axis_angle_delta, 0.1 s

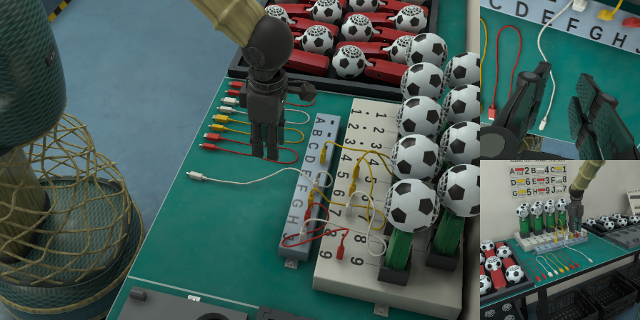R 754 -325 146, 0 2 -100, -21 -98 -2, 32. Camera 798 -1071 889, -9 68 -73, 100 8 -5

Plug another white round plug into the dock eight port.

position: -2.3 0.5 0.0; rotation: 0.23 0.97 -0.05 9.5
